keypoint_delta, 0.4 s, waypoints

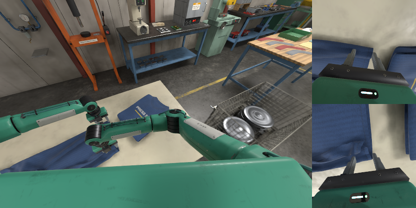R -266 651 177, 0 100 0, 86 0 51, 52. L -368 655 355, 1 100 0, 86 -1 51, 52. Base. Head -3 52. Camera 1499, 0 79 62, 100 0 0

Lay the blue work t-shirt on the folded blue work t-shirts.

R498524494 L495520500 E500500
